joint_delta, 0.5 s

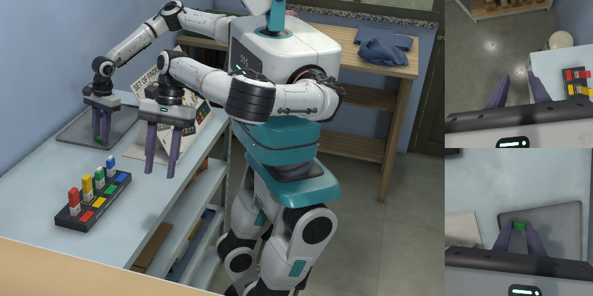R joints 88 67 -116 84 -85 55 -20, 478 -441 21, 11 8 -99, 58 -81 0, 32. L joints 112 32 -101 116 -88 96 -47, 427 167 250, 21 27 -94, 79 -62 0, 46. Torso joints 384. Base. Camera 708 1246 962, -33 -80 -50, -93 35 4

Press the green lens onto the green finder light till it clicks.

R523514509518496530505485 L500500500500500500500500 B500500500
